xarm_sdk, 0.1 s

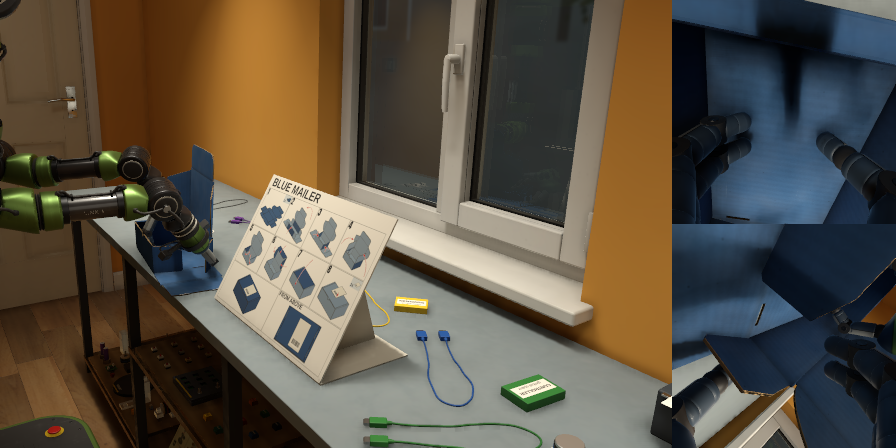R 479 -140 62, 44 73 -52, -38 68 63, 67, tips 0 -43 145, 12 41 147, -12 41 147. L 462 31 20, -2 -9 -100, 100 -4 -2, 53, tips 0 36 145, 12 -35 147, -12 -34 146. Base. Camera -60 -1471 533, 56 78 -28, 82 -57 2
right.set_servo_cartesian([479.1, -140.3, 62.2, 129.6, 35.3, 174.4])
right.set_gripper_position(451)
right.move_thumb(0.0, -43.0, 145.3)
right.move_index(11.5, 41.1, 146.9)
right.move_middle(-11.5, 40.9, 146.8)
left.set_servo_cartesian([461.7, 31.5, 20.3, -179.1, 5.4, 88.0])
left.set_gripper_position(358)
left.move_thumb(0.0, 35.6, 145.0)
left.move_index(11.5, -34.9, 146.6)
left.move_middle(-11.5, -34.4, 146.3)
base.move(0.0, 0.0, 0.0)

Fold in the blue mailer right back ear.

right.set_servo_cartesian([462.5, -107.7, 66.6, 126.7, 27.7, 169.4])
right.set_gripper_position(443)
right.move_thumb(0.0, -41.8, 146.1)
right.move_index(11.5, 41.2, 147.1)
right.move_middle(-11.5, 41.1, 146.8)
left.set_servo_cartesian([459.7, 32.1, 10.6, -179.9, 6.0, 88.3])
left.set_gripper_position(368)
left.move_thumb(0.0, 35.7, 144.9)
left.move_index(11.5, -37.7, 149.3)
left.move_middle(-11.5, -34.4, 146.2)
base.move(0.0, 0.1, 0.0)
